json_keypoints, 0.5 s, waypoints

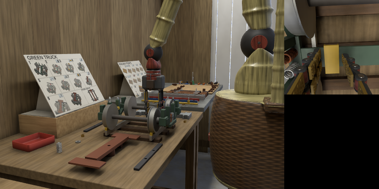R 450 -5 81, 0 0 -100, 100 0 0, 42. Base. Camera 62 1103 364, 37 -92 -16, -93 -37 -1
{"arm": {"points": [450.3, -4.9, 201.1, 418.9, -5.2, 81.2, 481.2, -5.3, 81.1]}, "base": [0.0, 0.0, 0.000]}

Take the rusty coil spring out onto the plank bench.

{"arm": {"points": [433.6, -2.5, 285.6, 407.3, -3.2, 165.6, 459.6, -2.9, 165.5]}, "base": [0.0, -0.1, 0.000]}
